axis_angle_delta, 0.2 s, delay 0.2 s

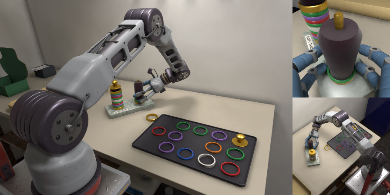R 862 162 63, -42 76 -50, 88 48 0, 59, tips 18 -37 147, 18 37 146, -18 35 146, -18 -35 146. Base. Camera 60 -411 524, 75 49 -44, 52 -85 -7

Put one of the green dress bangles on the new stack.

position: 0.0 0.0 1.8; gripper: 6.3; thumb: 0.0 -0.2 0.0; index: 0.0 0.3 0.0; middle: 0.0 0.4 0.0; ring: 0.0 -0.3 0.0
base: 0.0 0.0 0.0
